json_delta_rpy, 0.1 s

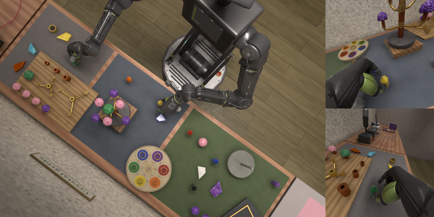R 618 -430 75, 44 1 -90, 2 -100 -1, 18, tips 15 24 125, 15 69 126, 6 44 74, -10 40 66, -21 39 60. L 456 83 62, 8 -37 -93, -98 -21 0, 18, tips 15 -24 125, 15 -71 125, 6 -44 74, -10 -40 66, -22 -39 60. Base. Camera 557 190 1452, -6 -6 -100, -71 71 0

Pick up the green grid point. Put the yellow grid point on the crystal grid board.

{"right": {"position": {"x": 2.5, "y": 0.0, "z": -5.6}, "grip": 0.11, "thumb": {"thumb_x": 0.0, "thumb_y": 1.7, "thumb_z": 0.0}, "index": {"index_x": 0.1, "index_y": -2.1, "index_z": 0.0}}, "left": {"position": {"x": -0.2, "y": -0.9, "z": -1.9}, "grip": 0.12, "thumb": {"thumb_x": 0.0, "thumb_y": -1.2, "thumb_z": 0.0}, "index": {"index_x": 0.0, "index_y": 1.8, "index_z": 0.0}}}
